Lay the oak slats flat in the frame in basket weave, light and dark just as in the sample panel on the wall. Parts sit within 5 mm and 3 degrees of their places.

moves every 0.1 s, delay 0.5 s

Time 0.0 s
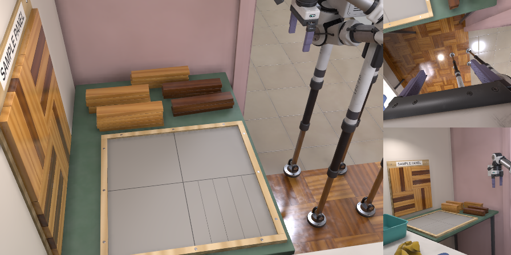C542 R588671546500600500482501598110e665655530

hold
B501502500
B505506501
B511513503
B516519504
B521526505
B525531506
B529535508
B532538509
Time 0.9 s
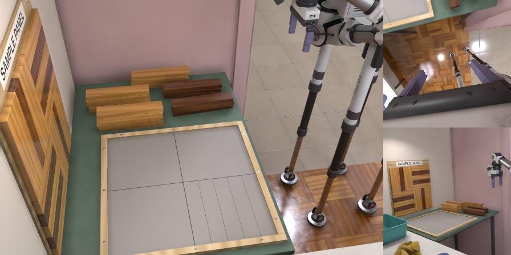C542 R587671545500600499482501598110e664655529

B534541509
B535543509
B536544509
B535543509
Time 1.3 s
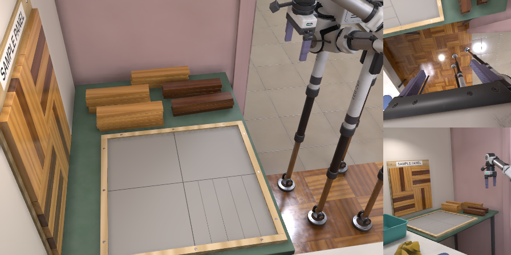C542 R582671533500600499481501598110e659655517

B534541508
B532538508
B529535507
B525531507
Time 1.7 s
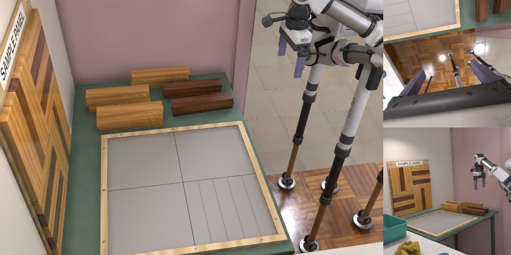C542 R573671508500600500478501598110e651655497

B521526505
B516520504
B511513503
B506507502
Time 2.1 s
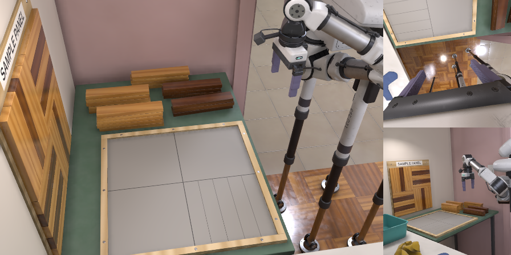C542 R565671486500600500475500597110e643655477

hold
hold
hold
hold
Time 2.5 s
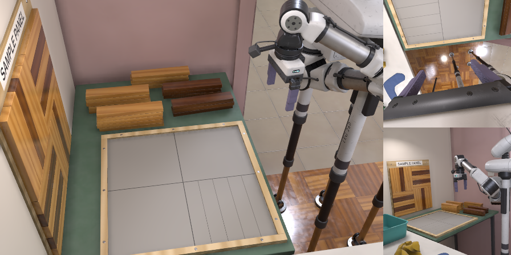C542 R560671473500600500474500597110e638655463

hold
R493503504500500500460
R484506509500500500460
R471510516500501500460e475494489
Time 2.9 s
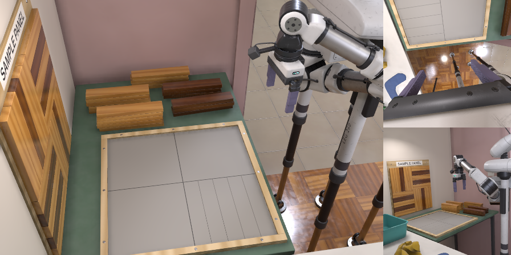C542 R560671471500600500474500597110e638655461

R462513521500501500460e464495484
R457515524500501500470e456495483
R455516525500502500500e451497483
R454516526e446501483
R454516526e446499489
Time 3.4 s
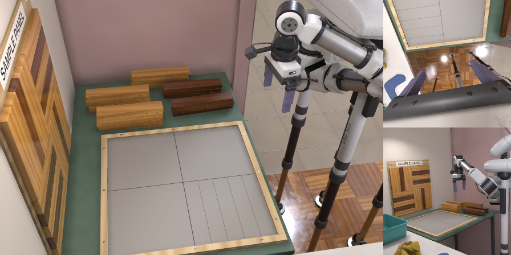C542 R557672473500600499474501597102e635654460

R454516526500501501500e446500492
R454516525500502501500e443505494
R453516525e443504498
R453517525500501500500e447499504
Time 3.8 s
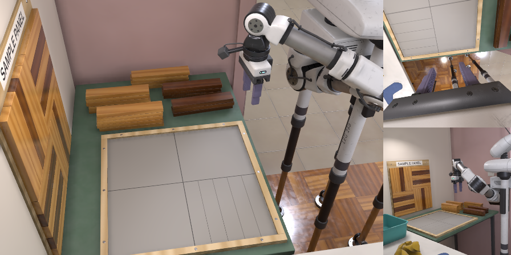C542 R540678482501600499476501597057e618652454

R454516526500501500500e451496508
R454516526500502501500e452496512
R454516525
R454516525500501501500
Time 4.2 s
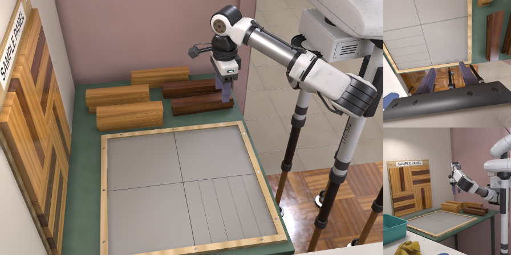C542 R521684493501600499478501598057e594652450

R454516525500501501500
R453516525500502501500
R453516525e456505523
R454516525e458505526
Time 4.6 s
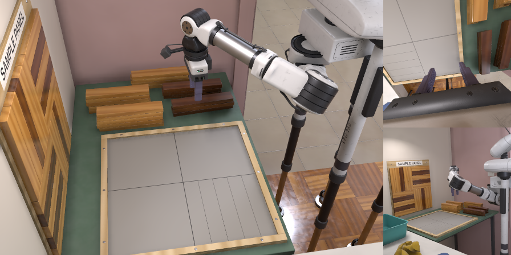C542 R502691504501600499480501598057e572651454

R454516524500501501500e460508527
R455518523e460513528
R460525520500502501500e466516524
R468531516e473518519
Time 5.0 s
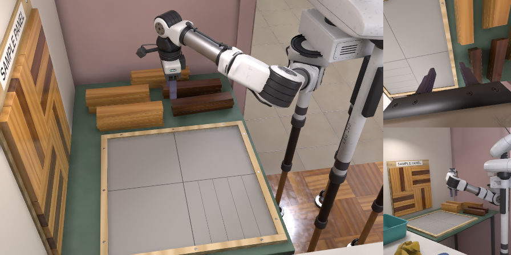C542 R482698515501600499482501598057e552653461

R481530509e484516510
R491524504e493513502
R498513500e498506499
hold
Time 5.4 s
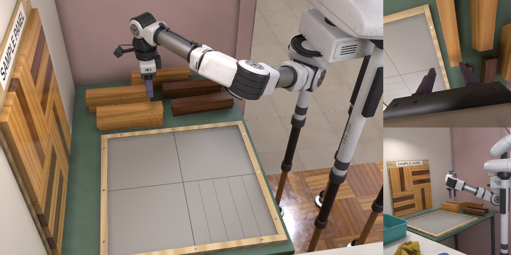C542 R464705526501600499483501599057e535657473

R500500499
hold
R500502499
R499513497501500499500
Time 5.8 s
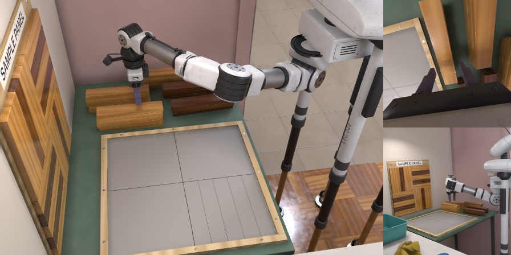C542 R455717530500600499485501599057e527663478

R499523495
R499522496
R500514498
R500505500
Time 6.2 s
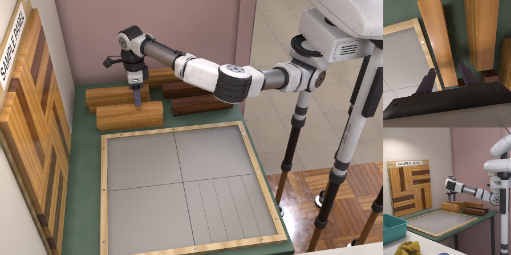C542 R454718530500600499485501599057e527663478

hold
hold
R500500500500500500478
hold
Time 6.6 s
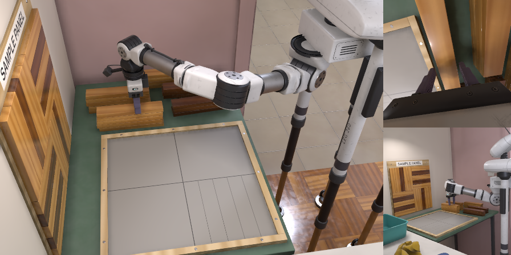C542 R454726529501600500485500599057e527668477

hold
hold
hold
hold
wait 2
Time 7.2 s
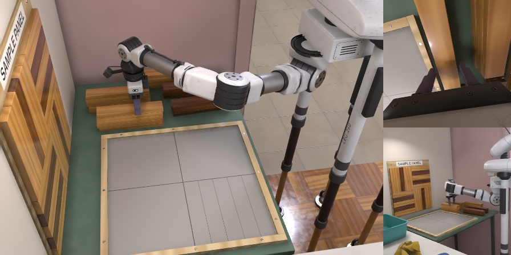C542 R454726529501600500485500599057e526668477

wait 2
R503493498500499500500e504493498
R508486494500497500500e509489494
R519485483500491500500e520488483
R529490473500485500500e531489474
R536497466500482500500e538491469
R539501465500482500500e542493469
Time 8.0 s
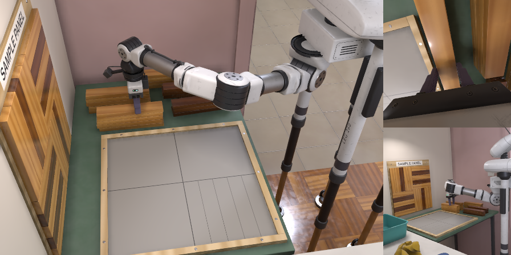C542 R454726529501600500484500599044e526668477

R539503465500481500500e543494471
R539504465500481499500e545494474
R539504465500481499500e545504474
R540504465500481499500e546513474
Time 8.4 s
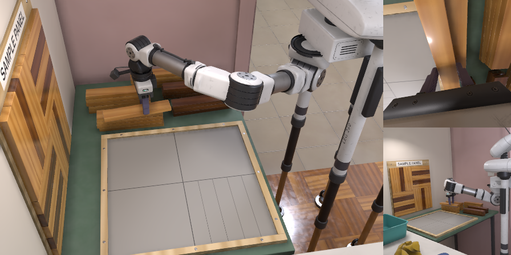C542 R463722521500600500470500595044e534664470

R539504464500481500500e548510478
R539504464500481500500e550503483
R539504465500481499500e551500487
R539504465500481499500e551499491
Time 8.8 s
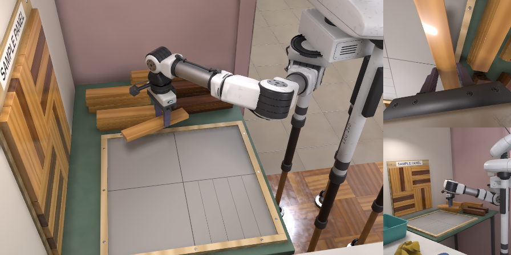C542 R479723506500600500445500584044e552661458

R539504465500482499500e553499494
R539503465500482500500e552499498
R539503465500481500500e552500501
R539504464500481500500e551501504
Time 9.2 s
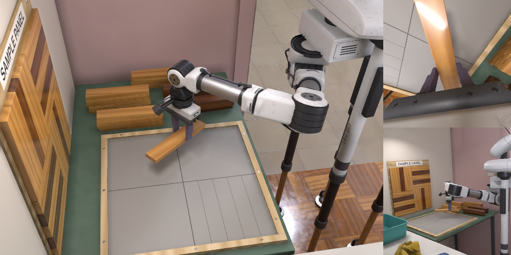C542 R496725491500600500424500565044e572665449

R540504464500481499500e550502506
R540504464500481499500e547501509
R539504465499481499500e545501511
R539505465499481500500e543501514
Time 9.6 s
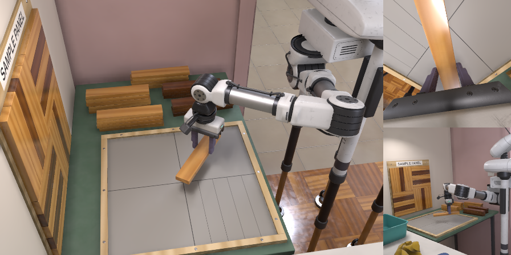C542 R512726477500600501409500542044e594664446

R538505466500482500500
R536506468500483500500
R527509476500487499500
R517510485499492499500
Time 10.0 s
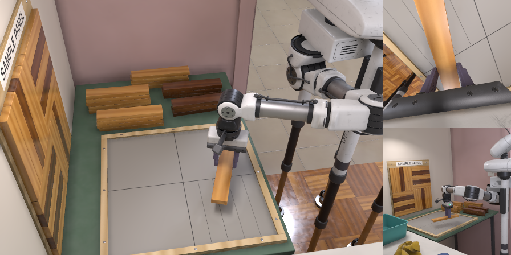C542 R529728462500600501401500516044e615665448

R507507493
hold
R500500500500500500500
hold
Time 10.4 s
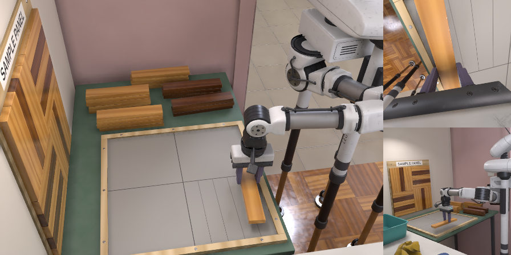C542 R544731448500600501400500490044e632667453

R500500501
R501504501
R502509502500499501500
R503513501e505505501
R504514500e504504501
R504511500
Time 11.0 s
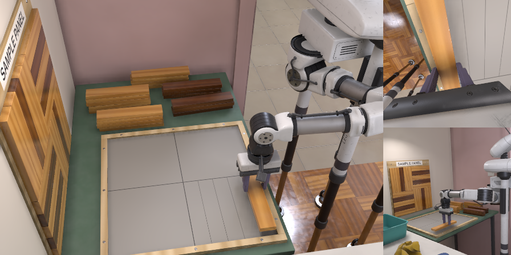C542 R547733445500600500401500486044e635668455

R503508500
hold
hold
hold
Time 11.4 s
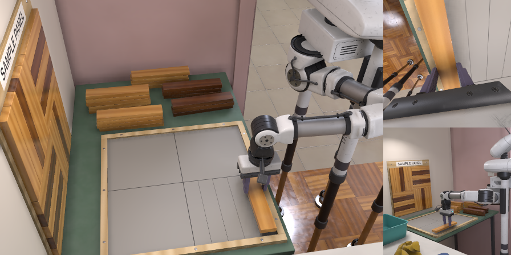C542 R547737446499600500401500485044e637670455

R500501500500500500510
hold
hold
R500500500
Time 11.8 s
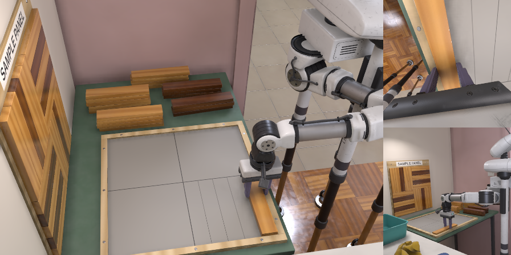C542 R549740446499600500401500485044e638671455

R502499500
R504500500
R504500500
R502500501
R500495503500501500500
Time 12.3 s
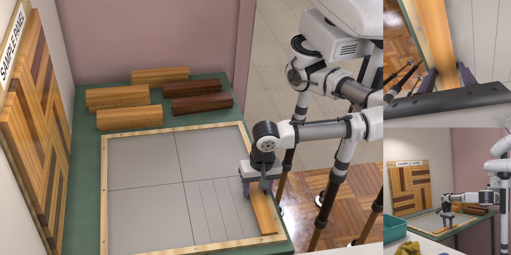C542 R549740446499600500401500485054e638671455

R497488506500502500500
R492483516500506500500
R487484533500512500500e488489497
R483488547500516500503e483490494
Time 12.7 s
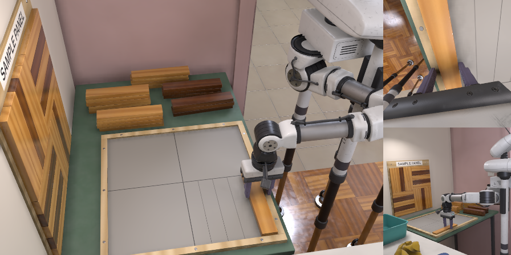C542 R550740446499600500401499485054e639672456

R482492553500518500500e479491492
R482495554500519500500e474494489
R482497555500519500500e468494488
R482497556500519500500e462494487
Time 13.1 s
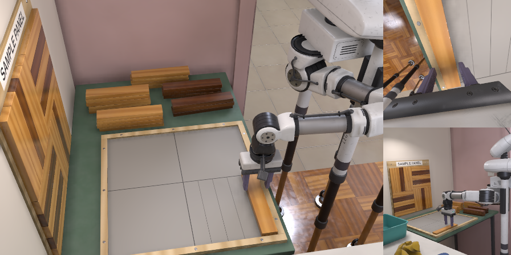C542 R548735451499600500400499491054e638670456

R482497555501519500500e457494488
R482496555501519500500e451492490
R482496555501519500500
R482496555500519500500
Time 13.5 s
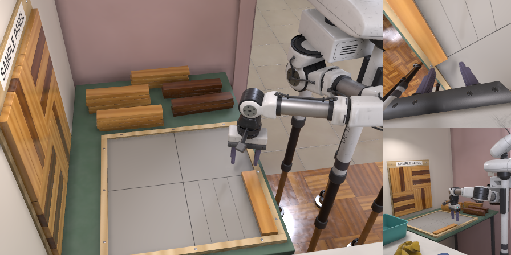C542 R541732473500600500401500517057e630666453

R482497556500519500500
R482497556501519500500e429508500
R482496555501519500500e427511506
R482496555501519500500e428504515
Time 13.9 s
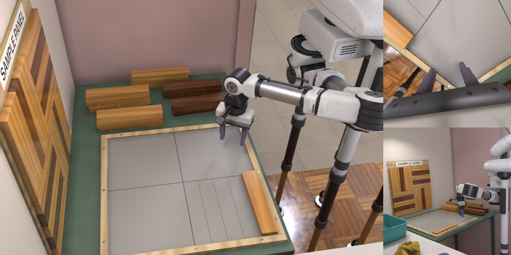C542 R533731496500600500410500543057e612663448

R482496555500520501500e431495524
R482497555500519501500e434494530
R482497555501519500500e438495535
R482497556501519500500e442496539
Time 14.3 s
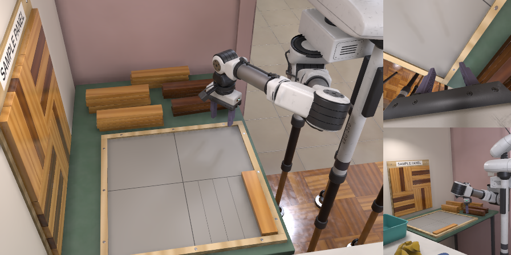C542 R526729519500600500425500566057e584661447

R483496555500519500500e447497542
R483496554500519500500e452499545
R483498553501519500500e458502544
R486502545501516501500
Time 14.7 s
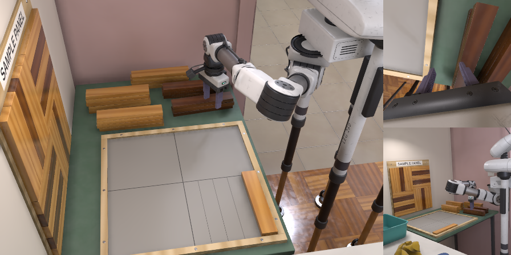C542 R519728541500600500446500584057e555661457

R490506531500511501500
R495507517500506500500
R497504507
hold
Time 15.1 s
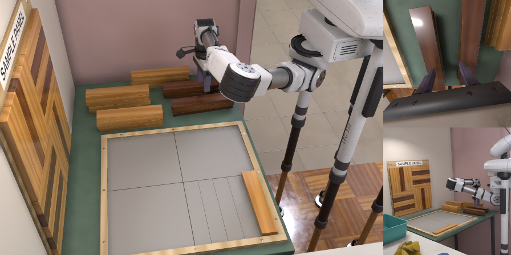C542 R511726564501600500472501596057e532660475

R500500499
hold
hold
R501509500500499501500
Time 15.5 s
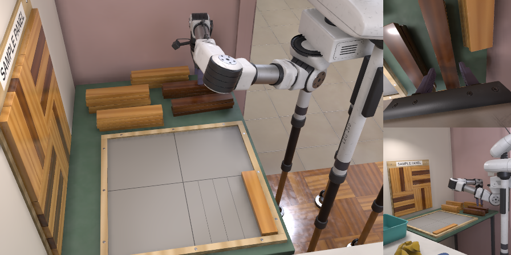C542 R508728576500600500486500599057e521661488

R502517499
R502516499
R501509499
R500504500
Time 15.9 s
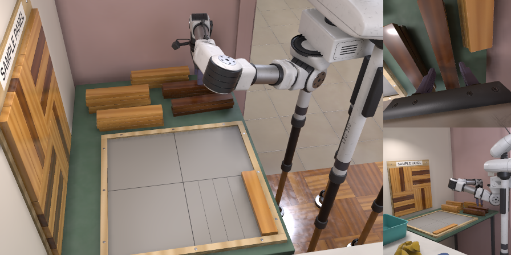C542 R508728576500600500486500599057e521662488

hold
hold
R500499500500500500478
hold
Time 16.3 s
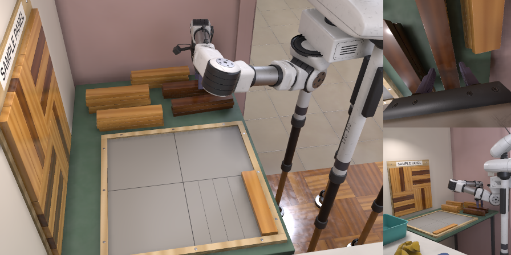C542 R508734576499600500485500599057e520664487

hold
hold
hold
hold
hold
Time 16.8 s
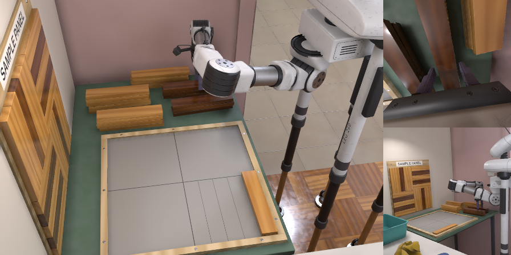C542 R508734576499600500485500599057e520665487

hold
R501492497500499500500
R502483491500497500500
R505481475500492499500e520488478
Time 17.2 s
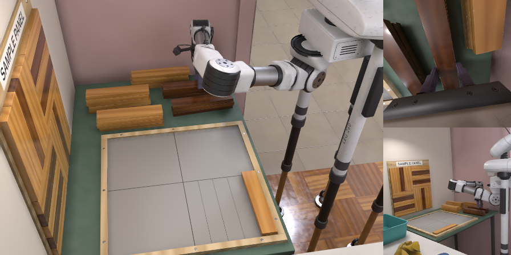C542 R508734576499600500485500599044e520664487

R508484459500486499500e532489464
R510491449500483498500e541493455
R511498445500482498500
R511502444500481498500
R512502443499481498500
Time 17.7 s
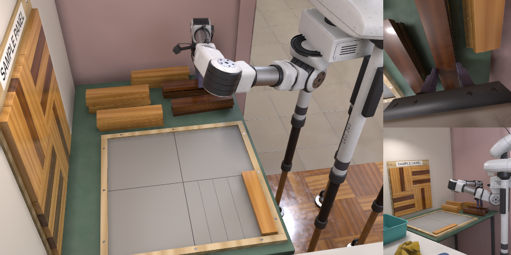C542 R509731574499600500483500599044e522663486

R512501443499481498500e555502466
R512501444499481498500e557501471
R511501444499481498500e558503475
R511501443499481498500e558504480
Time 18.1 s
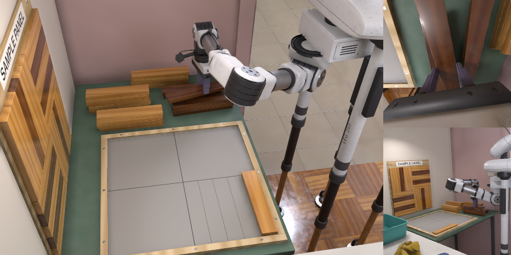C542 R512727555501600500461500592044e537660469

R511501443499481498500e557504485
R512501443499481498500e554503491
R511502444498481498500e550503494
R511501444498481498500e546502498
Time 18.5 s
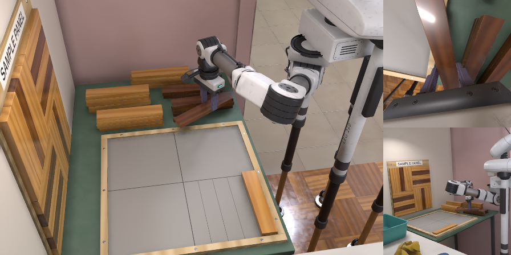C542 R517728531504600501437502578044e560662453

R511501444498481498500e543501500
R512501443498481498500e539502502
R512501443498481498500e533500504
R511501443498481497500e527499504
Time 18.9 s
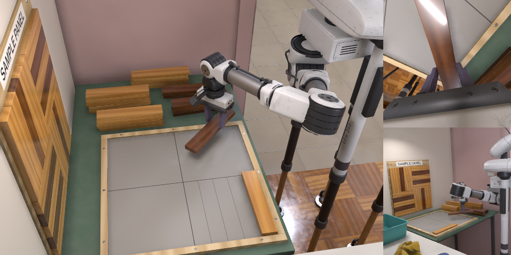C542 R522728508507600502419504558044e584664446

R511501444498481497500e522499504
R511502444497481498500e518500504
R511503445497482498500e515500503
R510503449497483498500e510500502
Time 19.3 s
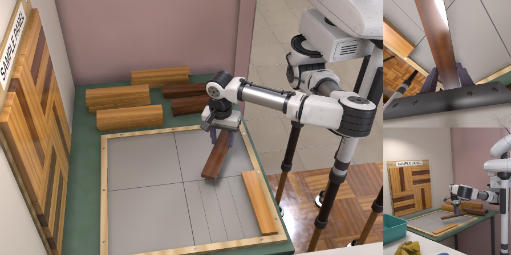C542 R526729484509600502406508533044e603665446

R508507462498487498500e506501501
R505509476499492499500
R502506489
R500502497499499500500
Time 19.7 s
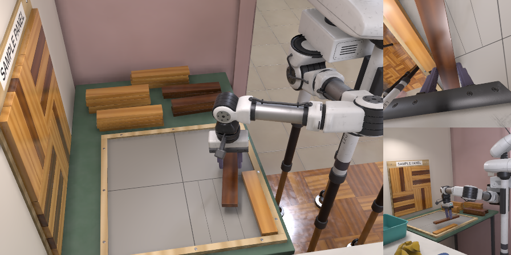C542 R531730461512599502401512506044e613666447

hold
hold
hold
hold
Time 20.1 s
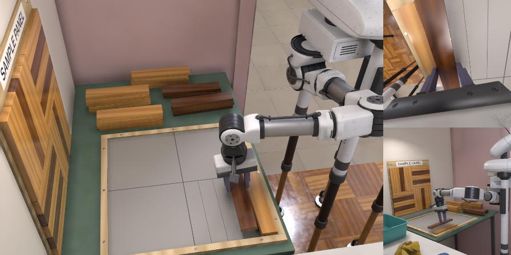C542 R535732444514599503402514486044e616667448

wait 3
R502503502500500501500
R503506503499500502500
R504511502
R504513501
